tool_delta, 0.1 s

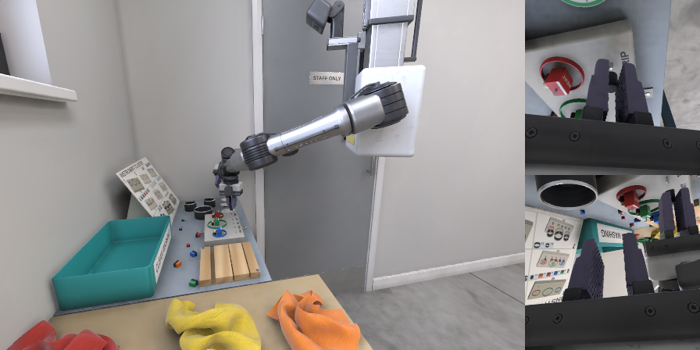R -209 301 1130, -15 70 -69, 98 -1 -22, 23. L -144 370 1024, 0 100 -1, 99 0 -17, 11. Base. Camera 1292, 0 22 98, 100 1 0

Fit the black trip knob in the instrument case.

R499499500501500500500 L500500505500500500489 B500500500
